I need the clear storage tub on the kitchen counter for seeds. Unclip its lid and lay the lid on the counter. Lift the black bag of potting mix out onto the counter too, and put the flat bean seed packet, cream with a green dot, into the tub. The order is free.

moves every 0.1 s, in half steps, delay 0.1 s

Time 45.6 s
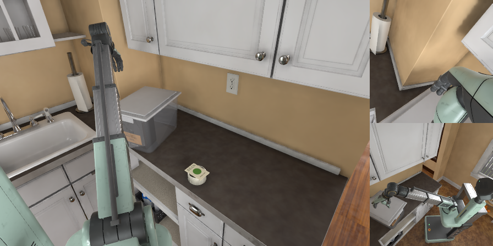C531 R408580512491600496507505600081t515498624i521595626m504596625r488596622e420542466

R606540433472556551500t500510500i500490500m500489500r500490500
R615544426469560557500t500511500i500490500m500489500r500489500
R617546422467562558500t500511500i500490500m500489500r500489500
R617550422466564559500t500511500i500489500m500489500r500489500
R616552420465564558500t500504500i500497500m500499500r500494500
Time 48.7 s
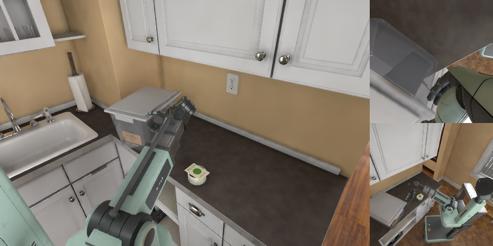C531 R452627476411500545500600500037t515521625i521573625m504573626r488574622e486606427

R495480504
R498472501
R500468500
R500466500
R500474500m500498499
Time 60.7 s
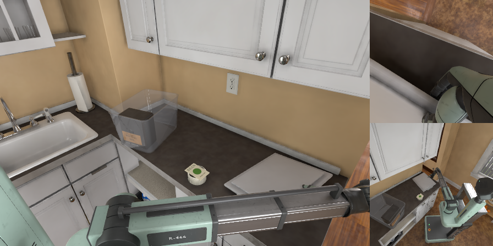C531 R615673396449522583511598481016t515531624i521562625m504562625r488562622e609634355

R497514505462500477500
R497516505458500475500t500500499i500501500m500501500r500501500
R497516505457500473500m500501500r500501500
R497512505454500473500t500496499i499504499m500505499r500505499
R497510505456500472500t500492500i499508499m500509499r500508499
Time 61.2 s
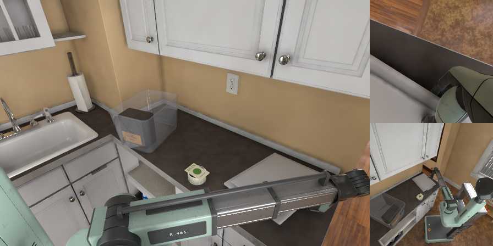C531 R615677397455549574526587458022t515528624i521565626m504565626r488565622e602628366

R497506505457500473500t500489501i500512499m500511500r500512499
R497502505460500476500t500490501i500514499m500511501r500511500
R498498504465500480500t500491501i500515499m500510501r500510500
R498496501472500482500t500491500i500515499m500510500r500509501
R500494497t500490500i500515499m500510500r500510500
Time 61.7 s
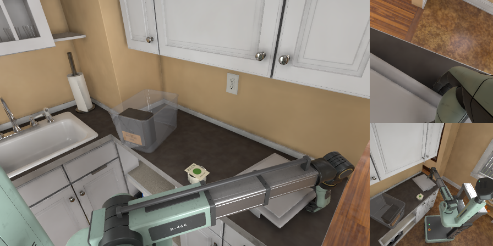C531 R615680397465574557538567437054t514514625i520585624m504581626r488581621e594625377

R502494493489500493500t501492500i500505501m500508500r500510500
R507494486i500498501m500504500r500508500
R510496484r500505500
R513498479t500499500i500497501r500499500
R515496474r500497500
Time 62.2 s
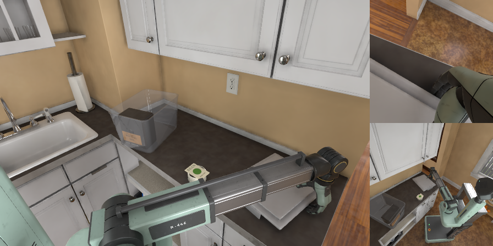C531 R616679394468579553541562433071t515504625i521591625m504590626r487594622e594624377

R517484473r500496500
R517472473r500498500
R512472480
hold
hold
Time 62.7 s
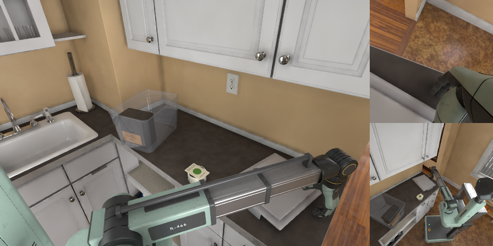C531 R620676389468579553541562433071t515504625i520590626m504590626r488590622e597621373

R500496500
hold
hold
hold
R497478497499496498500
R494458492497492497500
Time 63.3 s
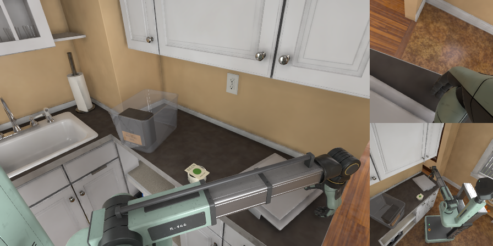C531 R620675389468579552541561433071t515504625i520590626m504590626r488590622e597620373

R478436495492482494500
R454426504485470489500
R415426526478454482500
R382436545472440476500
R356454564467432473500
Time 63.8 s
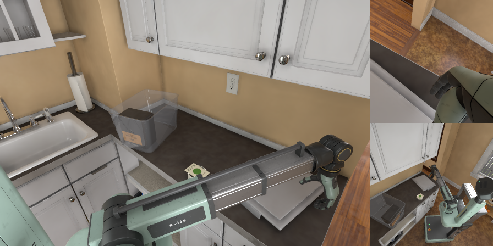C531 R609662390465586536561550438071t515504625i520590626m504590626r488590622e584609379

R342468573467428473500
R336482581467428473500
R334490582467428473500
R334496585468430474500
R334502585467432476500
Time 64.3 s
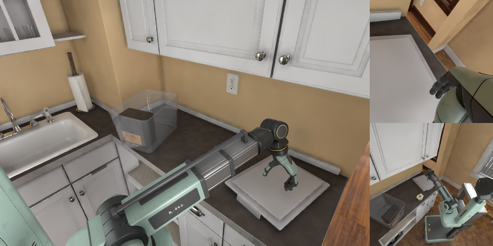C531 R578659404475597500592524468071t515504625i520590626m504590626r488590622e544608396

R333504586468432477500
R333508586468432477500
R333508586468432477500
R333510586468432477500
R333512586468432480500
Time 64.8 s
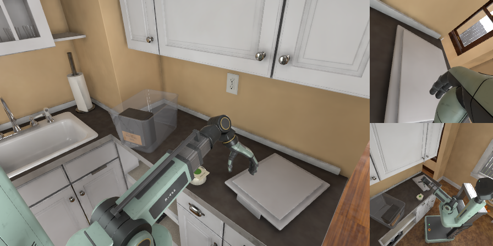C531 R546660419498596470599505510071t515504625i520590626m504590626r488590622e505614409

R331514585468434480500
R333514583468434480500
R334516582468434480500
R340516580469436481500
R352514575470440483500
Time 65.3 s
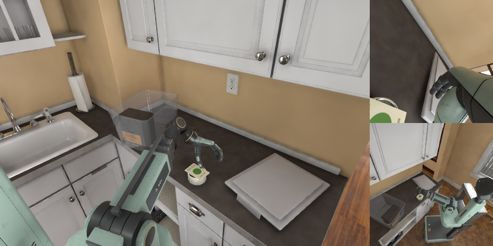C531 R515662435529585456585498553071t515504625i520590626m504590626r488590622e472622416

R380512562476452486500
R412510547482464491500
R448506528489478496500
hold
hold
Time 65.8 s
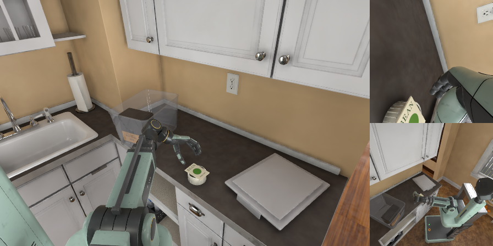C531 R498664443546576455570500572071t515504625i520590626m504590626r488590622e456625419

hold
hold
R501500502
hold
hold
hold
R503502500
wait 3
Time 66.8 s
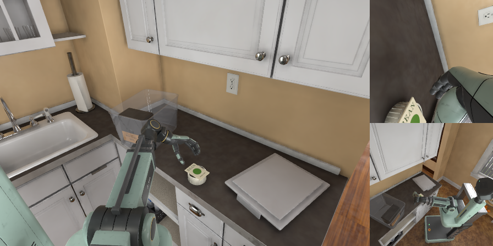C531 R498664443546577455569500572071t515504625i520590626m504590626r488590622e456625419

hold
Rm500499500
Rt500496500i499504500m500487497r500493499
Rt500491500i497510500m500466481r500469489
Rt500486499i495514498m501459463r502453466
Rt500488498i496511497m502470459r503462451
Ri498505498m502488472r502483458
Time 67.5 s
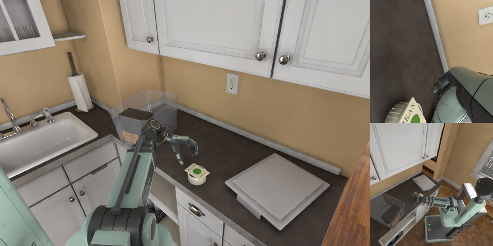C531 R498664443546577455569500572069t515492624i517602625m505550597r489548598e456625419

Rm501497488
Rm500499494
Rm500500496
hold
hold
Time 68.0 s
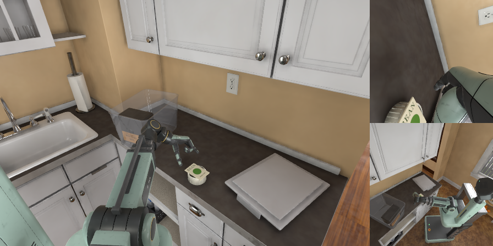C531 R498664443546577455569500572071t515488623i516605623m506544575r490540566e456625419

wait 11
R503510495t500504501i500497501
R508524491t500510502i499489502
R511538485t500510502
R512546483t500507501i500493501
R510548484t500504501i500496501m500500499
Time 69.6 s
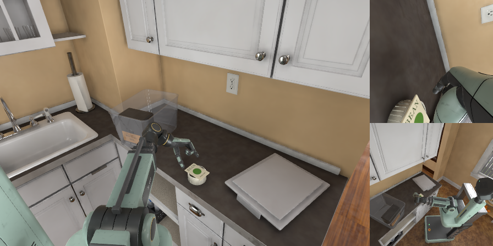C531 R500669441546577455569500572056t515498625i515595625m506544575r490540566e457629417

R508544488t500514501i501486501m500500497r500500498
R505538493t500501500i500500499m500499500r501500500
R503530497t500503500i500497500m500499500r500500499
R500520500t500494499i500508499m500500501r500500501
R501510502
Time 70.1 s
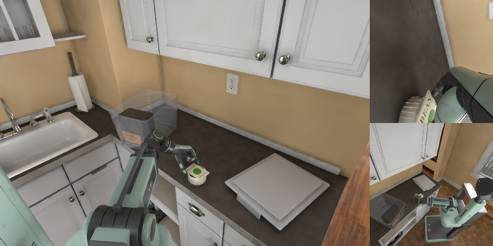C531 R501677440546577455569500572048t515503625i515590626m506543574r490540565e458635416

hold
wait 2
Rt500502500i500496500
Rt500505500i500492500
Rt500509500i500490500
Rt500510500i500494500
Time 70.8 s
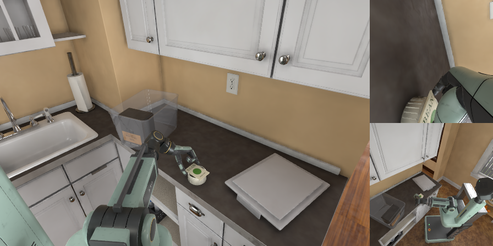C531 R501677440546577455569500572047t515503625i515588625m506543574r490540566e458635416

Rt500503500i500495500
Rt500499500
Rt500504500i500491500m500500498r500500498
Rt500510500i500488500m500500497r500500497
R500490500t501512500m500500497
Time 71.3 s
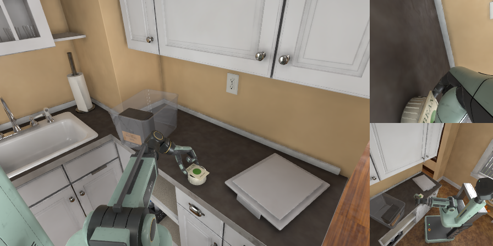C531 R501677440546577455569500572042t515506625i515583625m506544573r490540565e458635416

R500472500t501513499i501489499m500500497r500500497
R497444505m500500497r500500497
R490418516500498500500m500500497
R478398533501496502500t500512500m500500497r500500497
R466388554500494503500
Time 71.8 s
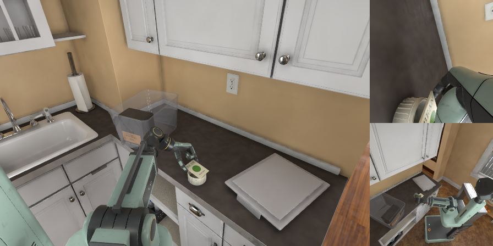C531 R500668441546577456569500572041t515507624i515583625m506544568r490540561e457627417

R455386571498494504500m500500497r500501497
R443390585499494506500
R435396595498492507500
R432402600499492508500m500501498r500501498
R430410604499492508500
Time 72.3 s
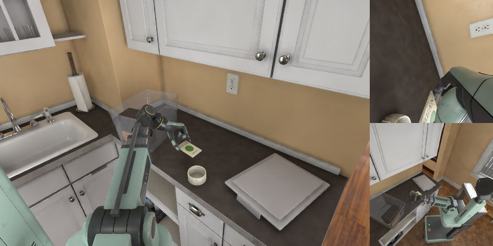C531 R490647455545578458566503575041t515507625i515583625m506544565r490541557e450608432

R429414608499492508500
R425420611499490508500
R427422612501490507500
R425428614502490509500
R425430616500490510500
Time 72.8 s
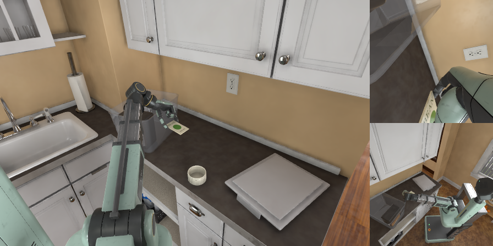C531 R476631477544581460561506579042t515507625i515583625m506545563r490542556e440593452

R423434618500490510500
R425438619502490512500
R423442620503490513500
R426448624501492514500
R425456626501492517500
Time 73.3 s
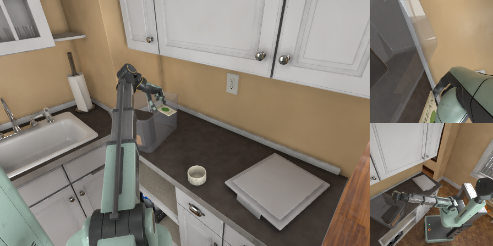C531 R460618500540584464555510583042t515507625i515583625m506545563r490542556e430579473

R428468629502492519500
R432486628505492525500
R443510625506494529500
R458542615505496535500
R473576603505500540500
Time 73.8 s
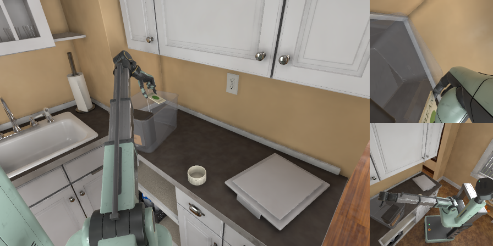C531 R446615525529590467548516586042t515507625i515583625m506545563r490542556e425573496

R489606584504504543500
R500628562504508546500
R506642542504510543500
R509650526503512542500
R510650515502512534500
